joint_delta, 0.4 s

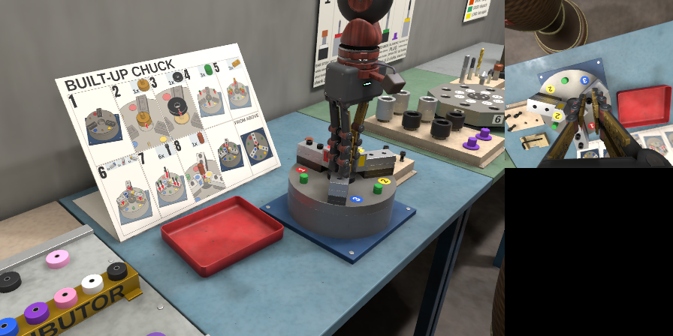R joints -36 3 37 105 0 35 34, 407 271 151, 0 0 -100, -2 100 0, 13. Torso joints 205. Camera -93 780 507, 75 -47 -47, -53 -85 1

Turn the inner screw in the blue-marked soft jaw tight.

R496505496494500504974514
